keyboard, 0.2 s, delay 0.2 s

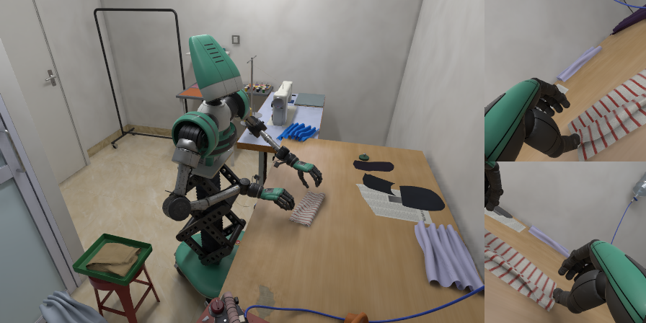R 202 867 1066, 64 74 -22, 69 -68 -25, 22, tips 15 28 124, 21 65 126, 4 65 126, -12 66 121, -27 67 109. L 342 866 1231, 41 84 -35, -66 54 53, 44, tips 15 -17 125, 21 -77 125, 4 -77 125, -13 -77 121, -28 -79 110. Base. Camera 1731, -1 51 86, 100 1 0

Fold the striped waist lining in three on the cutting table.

L> d3 f1 s4 i4 q2 j5 z2
